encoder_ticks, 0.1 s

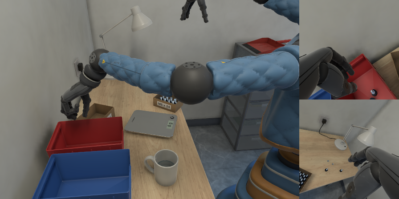R joints 116 11 -76 84 -108 98 -110, 551 4 1210, 0 0 -100, 100 0 0, 96, tips 17 -13 122, 29 106 124, 6 107 125, -18 107 121. L joints 94 62 -90 64 59 -66 57, 617 612 972, 0 0 -100, -66 -75 0, 17, tips 16 -30 124, 25 -64 125, 6 -64 125, -13 -41 66. Torso joints 342. Camera 26 893 1384, 58 -63 -51, -75 -67 -2
3366,2170,1179,3000,819,3163,792,96,17,-13,122,29,106,124,6,107,125,-18,107,121,3114,2757,1029,2776,2721,1298,2702,17,16,-30,124,25,-64,125,6,-64,125,-13,-41,66,342

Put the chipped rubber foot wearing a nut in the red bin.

done
